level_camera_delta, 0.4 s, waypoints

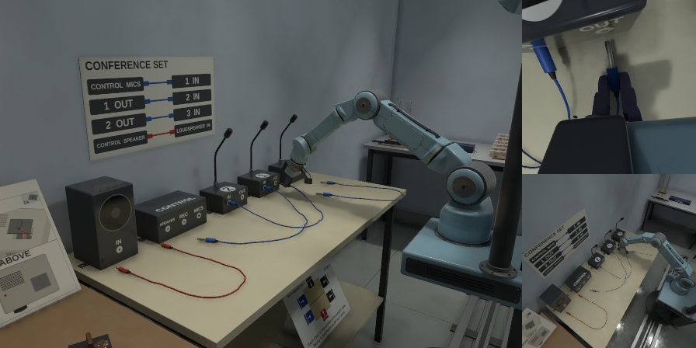R 109 520 1671, -34 90 25, 59 0 81, 13. Base. Camera 568, 0 27 96, 100 0 0

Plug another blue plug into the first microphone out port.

R480499514500500500487
